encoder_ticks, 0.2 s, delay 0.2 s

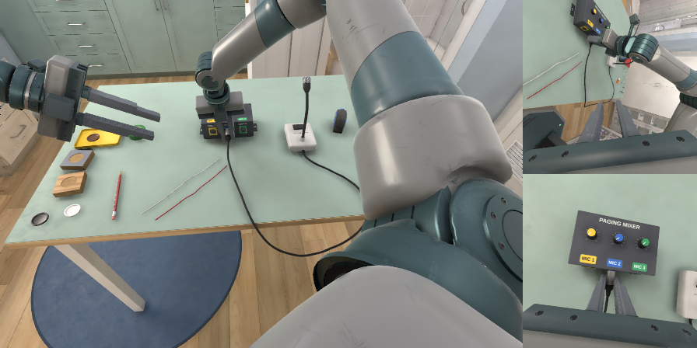R joints -66 138 31 91 93 -50 83, 670 -458 839, 15 -21 -97, -63 -77 7, 18. L joints 93 10 -92 74 -34 62 33, 568 -200 1072, -43 -73 -53, -6 -57 82, 30. Torso joints 674. Camera 114 -59 1397, 47 -47 -74, -70 -71 0
1303,3621,2399,3085,3104,1477,2992,18,3111,2157,1003,2890,1666,2752,2423,30,674

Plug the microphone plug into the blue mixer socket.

1327,3618,2400,3098,3115,1460,2986,45,3111,2157,1003,2890,1666,2752,2423,30,674
